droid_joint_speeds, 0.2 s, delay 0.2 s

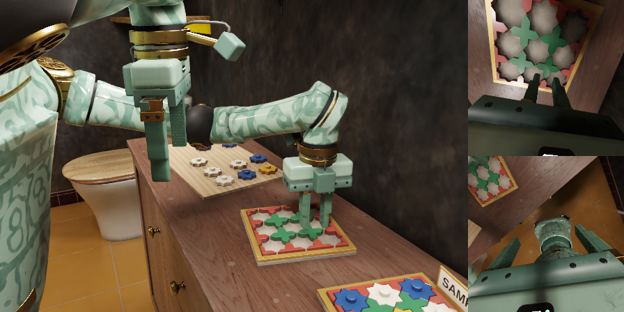R joints 136 13 -89 105 -96 110 -123, 412 3 1000, 0 0 -100, 0 -100 0, 110. L joints 84 21 -54 76 113 -138 16, 630 158 806, 0 0 -100, 98 18 0, 25. Torso joints 166. Base. Camera 515 -450 1169, -5 93 -36, 100 4 -3

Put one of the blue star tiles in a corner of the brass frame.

[0.00, 0.00, 0.00, 0.01, 0.00, 0.00, 0.00, 0.00, -0.13, 0.54, 0.14, 0.34, 0.24, -0.12, -0.32, 0.77, 0.000, 0.000, 0.000, 0.00]
